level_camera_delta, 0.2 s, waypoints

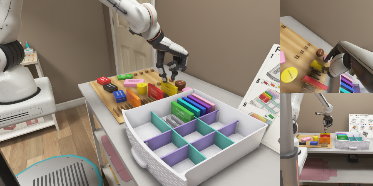R 114 301 736, 1 100 1, 88 -1 48, 9, tips 21 45 176, 22 88 178, 9 62 105, -14 57 94, -30 55 85. Base. Camera 406, -2 45 89, 100 5 0

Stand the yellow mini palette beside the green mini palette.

R499503500500500500499t500501500i500500500m500500500r500500500l500500500
